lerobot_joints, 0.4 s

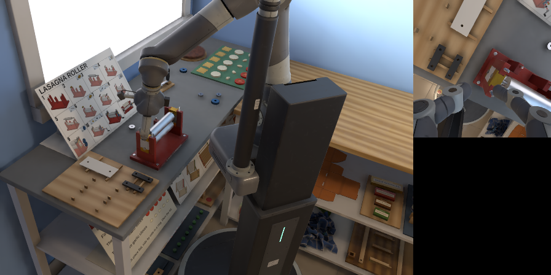R joints -11 6 62 128 -30 51 91, 228 382 1050, 14 8 -99, 92 -37 10, 31, tips 0 -28 176, 30 125 157, 0 26 178, -30 124 158. Torso joints 778. Base. Camera -822 657 1870, 71 -35 -62, -38 -92 8
{"j1.pos": -10.5, "j2.pos": 5.7, "j3.pos": 62.0, "j4.pos": 127.7, "j5.pos": -29.9, "j6.pos": 51.3, "j7.pos": 91.3, "grip.pos": 20, "thumb_x.pos": 0.0, "thumb_y.pos": -28.2, "thumb_z.pos": 176.0, "index_x.pos": 30.3, "index_y.pos": 124.5, "index_z.pos": 157.2, "middle_x.pos": 0.0, "middle_y.pos": 26.3, "middle_z.pos": 178.3, "ring_x.pos": -30.3, "ring_y.pos": 124.0, "ring_z.pos": 157.5, "t1.pos": 777.8, "forward.pos": 0.0, "left.pos": 0.0, "turn_left.pos": 0.0}

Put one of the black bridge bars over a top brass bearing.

{"j1.pos": -13.6, "j2.pos": 16.5, "j3.pos": 67.4, "j4.pos": 124.7, "j5.pos": -42.4, "j6.pos": 55.8, "j7.pos": 62.2, "grip.pos": 20, "thumb_x.pos": 0.0, "thumb_y.pos": -28.3, "thumb_z.pos": 176.3, "index_x.pos": 30.3, "index_y.pos": 124.4, "index_z.pos": 156.8, "middle_x.pos": 0.0, "middle_y.pos": 26.9, "middle_z.pos": 178.3, "ring_x.pos": -30.3, "ring_y.pos": 124.2, "ring_z.pos": 157.7, "t1.pos": 777.5, "forward.pos": 0.0, "left.pos": 0.0, "turn_left.pos": 0.0}
